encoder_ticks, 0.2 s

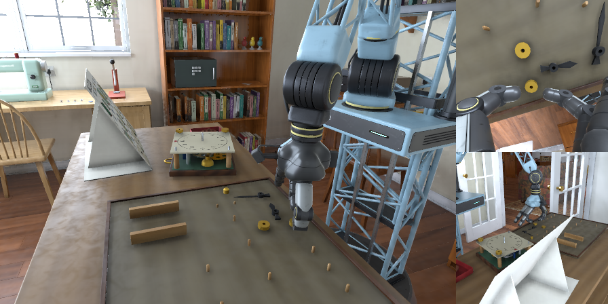R joints -29 31 -2 120 3 30 147, 538 257 35, 0 0 -100, -53 -85 0, 36, tips 0 -31 158, 30 124 157, 0 29 160, -30 125 157. Torso joints 475. Base. Camera 912 663 396, -42 -83 -38, -89 45 2
1713,2397,2022,3412,2080,2393,3720,36,0,-31,158,30,124,157,0,29,160,-30,125,157,475,0,0,2048

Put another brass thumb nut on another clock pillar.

1713,2411,2023,3415,2082,2374,3718,37,0,-31,158,30,125,158,0,29,160,-30,125,157,476,0,0,2048
